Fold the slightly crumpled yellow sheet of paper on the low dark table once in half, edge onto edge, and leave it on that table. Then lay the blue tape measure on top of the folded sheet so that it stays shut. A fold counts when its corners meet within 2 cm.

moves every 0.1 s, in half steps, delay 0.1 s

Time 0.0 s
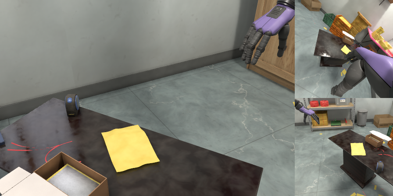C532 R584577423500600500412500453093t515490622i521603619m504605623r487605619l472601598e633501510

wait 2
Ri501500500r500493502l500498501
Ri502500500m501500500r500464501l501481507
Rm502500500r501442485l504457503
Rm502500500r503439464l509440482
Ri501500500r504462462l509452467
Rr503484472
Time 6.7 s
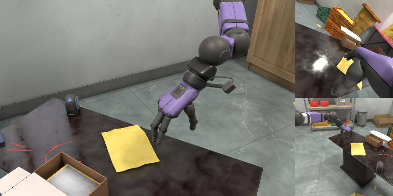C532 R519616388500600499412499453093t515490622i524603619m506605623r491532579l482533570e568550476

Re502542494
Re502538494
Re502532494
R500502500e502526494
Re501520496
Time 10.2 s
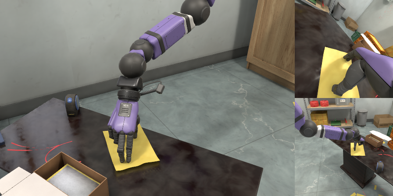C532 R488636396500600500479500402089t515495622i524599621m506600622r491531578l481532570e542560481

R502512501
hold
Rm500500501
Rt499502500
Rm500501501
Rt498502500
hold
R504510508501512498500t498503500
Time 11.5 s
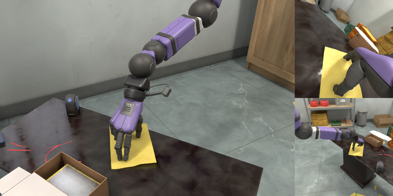C532 R489636398500600500456500410088t513497622i524599621m506602623r491531578l481532570e550563485

R505504518500536500500t503499501m499498500
R508504517500538500500
R509504518500538500500t503499500m500499500
R509504518500536500500t503499500
R508504517500536500500t503499500m501500500
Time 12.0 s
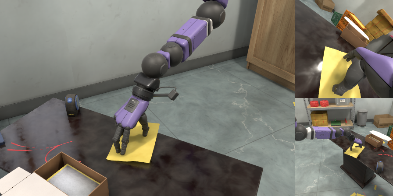C532 R490636402500600500430500429089t514496622i524599621m506600623r491531578l481532570e557565488

R507504519500536500500
R506504516500530500500
R506504513500524500500
R503504509502516501500
R502504504502508501500
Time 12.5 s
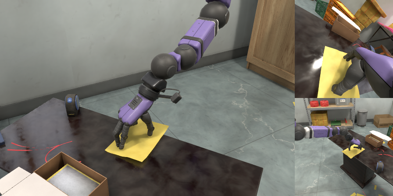C532 R491636405500600499414500449089t516495622i524599621m507600623r491531578l481532570e561566487

hold
Rt501499500
R503504502
Rt500499499
R503502502m499500500
R501486503500502500500t499500500
R497464505t499501500
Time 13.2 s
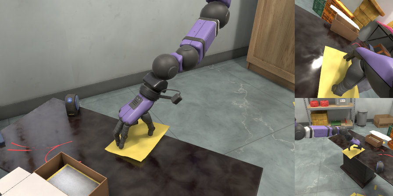C532 R491636406500600500413500450089t516495622i524599621m507600623r491531578l481532570e561566487

R490442508500504500500t499507501i500497501m500497500r500500499l501500500
R484430513500506500500t500513501i500494501m500493500r500499497l501499497
R478424519498510499500t500503500i500497501m501497500r500501500l501500501
R472426527500512500500t500505500i500497501m500496500r500500499l501500500
R460440538500514500500t500498499r500501501l500501502
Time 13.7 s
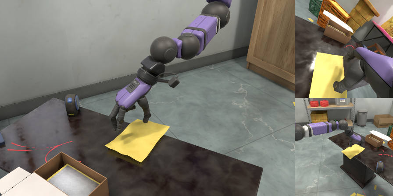C532 R488622409500600500411500454076t515504623i524594622m506595623r491531577l482532569e561566488

R447456546501518498500t500501499i500499500m500496500
R434476559501522498500t500501500i500499500m500498500
R428488565502526501500t500510500i500495501m500494500r500499497l501500498
R426494571502526501500t500501500i500499500m500499500r500499500l501500500
R426494571502526501500t500511500i500493501m500492500r500499498l501500499
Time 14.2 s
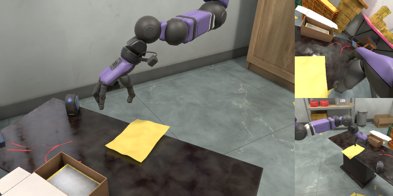C532 R474612422501600500405500470070t515506622i524592622m506591623r491531578l482532570e557565487

R424494570500526500500t500499500i500496500m500498500r500500501l500500502
R426494568500526500500t500503500i500494501m500496500r500500499l500500501
R429494566500526500500t501513498i499490500m500492499r500499497l501500498
R434494559502524501500t500499500i500499500m500499500r500500501l500501501
R448496545502518501500t500503500i500497500m500496500r500500499l501500500
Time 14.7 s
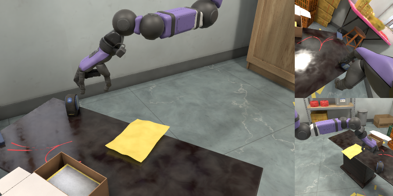C532 R456610440501600499400501493054t515514622i523583623m506584623r492531577l482532569e549563486

R466496533502512501500t499493501i501504500m500503501r500501502l500501502
R484498516m500502500
hold
hold
hold
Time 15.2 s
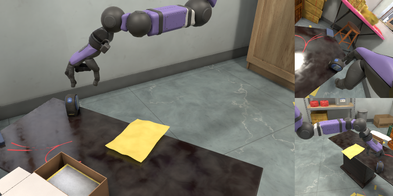C532 R448609447500600500400500502057t515512622i524584623m506584623r492531578l482533570e545562485

hold
hold
R474516502500496500500t500503500i500502500m500499500
R450532503500492500500t501508499i499500500m500497500r500499498l501499499
R437540504500492500500t500501500i500498500m500498500r500500499l500500501
R446540502499492502500t500499500i500498500m500498500
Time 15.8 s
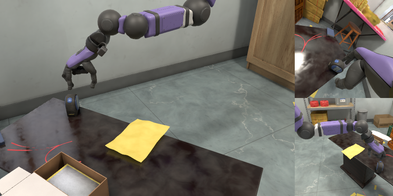C532 R443612447501600501400501500055t515514622i524585623m506583623r492531578l482532570e542561485

R464546500t500498500i500499500
R479548503i500499500m500498500
R489546502t500501500l501500500
R494538498
R498530499i500499500
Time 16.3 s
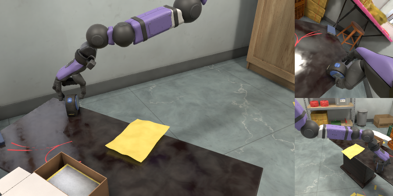C532 R434624447500600500400500496052t515514622i524583623m506581623r492532578l482532571e536558485

R500518500
hold
Ri500503500
R500500500t500506499i499500500m500496499r500499499l500500499
Rt500502500i500500499m500497500r499500500l500500501
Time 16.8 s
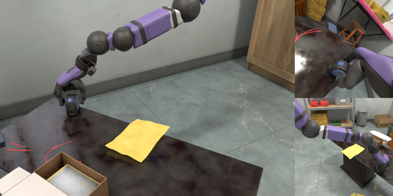C532 R434628447500600500400500496051t515516622i523584623m506580623r492531578l482532570e535558485

Rt500503500i500499500m500495500l500500501
Ri501498499
Ri500495500m500496500
Ri500496500m500496500
Rt500502500i500494500m500496500
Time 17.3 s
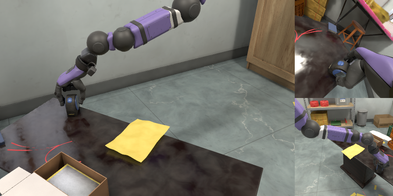C532 R434628447500600500400500496043t515519622i524579623m506574623r491532578l481532571e535558485

Ri500495500m500496500
Rt500504500i500495500m500496500
Rt500504500i500496500m500498500
Rt500505500i500496500m500501500
Rt500505500i500495500
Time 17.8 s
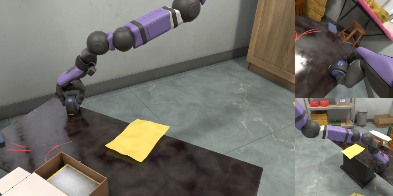C532 R434628447500600500400500496033t515523622i524572623m506570623r491532578l481532571e535558485

Rt499505500i500496500
Rt499500500
Rt501513496i499494499m500493498r500499498l501500498
Rt503526490i498487497m500486495r501499496l502499496
Rt505535484i498482495m499482493
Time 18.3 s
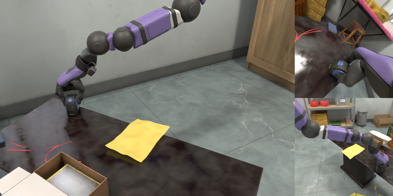C532 R434628447500600500400500496028t515526622i524569623m506569622r491531577l481532570e535558485

Ri498482495r500499496l502500496
Ri498481495m499483494r500499496l502500496
Rr500499496l502500496
Rr500499496l501499496
R500496500m500483493r500499496l500499496
